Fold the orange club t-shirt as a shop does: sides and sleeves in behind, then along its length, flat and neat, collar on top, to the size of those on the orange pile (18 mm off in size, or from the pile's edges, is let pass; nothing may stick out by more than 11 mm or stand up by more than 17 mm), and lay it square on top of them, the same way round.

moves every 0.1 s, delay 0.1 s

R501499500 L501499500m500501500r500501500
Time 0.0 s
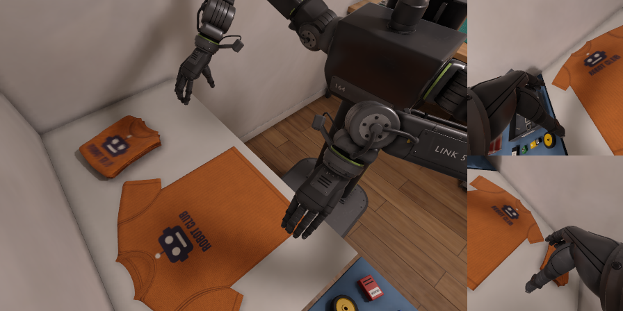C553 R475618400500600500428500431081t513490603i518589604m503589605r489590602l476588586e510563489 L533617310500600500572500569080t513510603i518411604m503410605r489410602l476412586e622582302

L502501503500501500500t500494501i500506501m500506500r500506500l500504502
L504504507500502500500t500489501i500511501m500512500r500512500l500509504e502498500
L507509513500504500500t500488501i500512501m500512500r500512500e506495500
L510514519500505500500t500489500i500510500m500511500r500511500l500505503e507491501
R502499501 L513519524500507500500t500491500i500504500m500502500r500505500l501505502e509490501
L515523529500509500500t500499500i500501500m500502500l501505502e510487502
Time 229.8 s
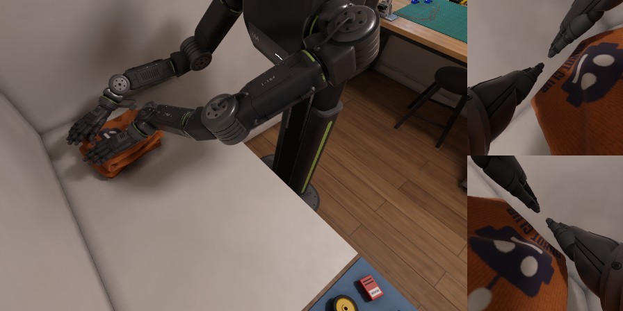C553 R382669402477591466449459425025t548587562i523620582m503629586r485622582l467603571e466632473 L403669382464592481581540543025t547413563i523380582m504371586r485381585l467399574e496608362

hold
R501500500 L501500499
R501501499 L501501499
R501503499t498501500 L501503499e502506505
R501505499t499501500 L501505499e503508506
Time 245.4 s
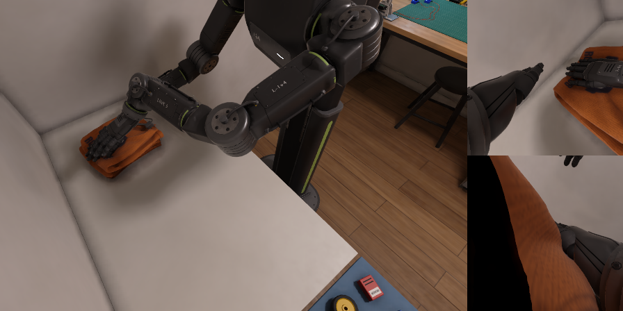C553 R393684396475590465447457427025t547587562i523620582m503629585r485622582l467603572e471636472 L416650381492600495585510552025t546413562i523380582m504371585r485378581l467397571e499601347

R498508497t500498504r500499500
R497508497
Rr500500499
R498508498t498499503i500501500
Rt497499503
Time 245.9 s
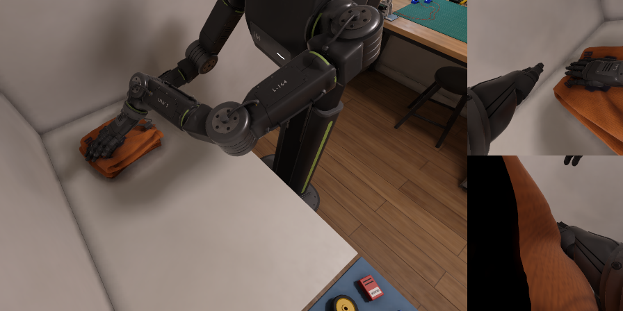C553 R392684395474590464447456428026t549586563i523620582m503629585r485621582l467603572e470635471 L417650381492600495585510552025t546413562i523380582m504371585r485378581l467397571e499601348

R499508498
Rl499500499
Rt497499504i500500499l499500498
Ri499500500l499500498
Rl499501497
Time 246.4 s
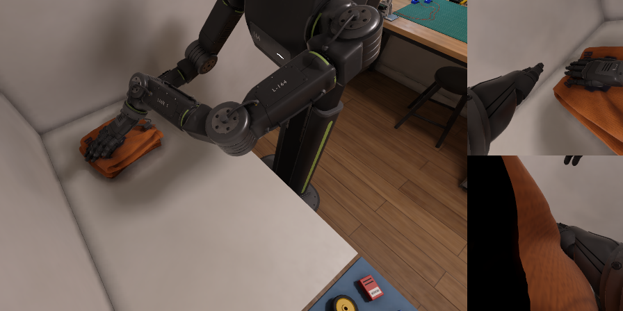C553 R392684395474590464447456427026t548587563i523620581m503629585r485622581l467603572e470635471 L417650381492600495585510552025t546413562i523380582m504371585r485378581l467397571e499601348

R499508499502500499500t496499503l499501496
Rl499502495
Rt497499503l499502495
Rl500500498
Ri500500499l500500501
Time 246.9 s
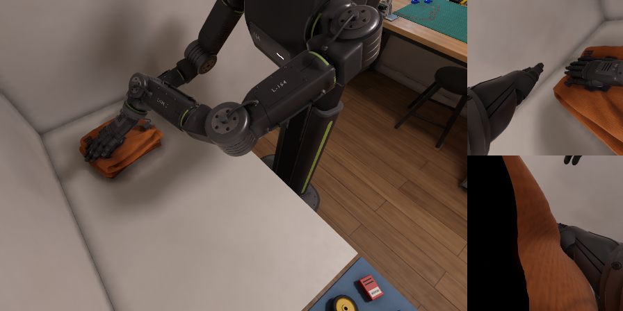C553 R391684395475590464447456427025t546587562i522621581m503629585r485622581l465605567e470635471 L416650381492600495585510552025t546413562i523380582m504371585r485378581l467397571e499601348

Rl501499503
Ri501500500l501499503
hold
Ri500500501l500498503
hold
